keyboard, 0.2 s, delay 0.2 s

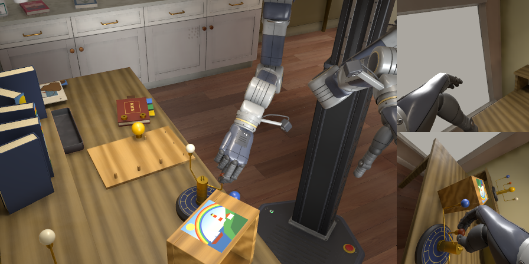R 77 697 787, -41 91 5, -14 -1 -99, 11, tips 13 34 124, 23 58 124, 7 61 125, -10 43 56, -22 42 51. L 319 458 497, -34 85 -40, -28 31 91, 96, tips 15 12 123, 21 -106 124, 4 -106 125, -13 -107 122, -28 -104 102. Base. Camera 847, 0 58 82, 100 -1 0

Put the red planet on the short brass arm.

R> r2 z9 thumb 0 -3 0 index 0 3 0 middle 0 3 0
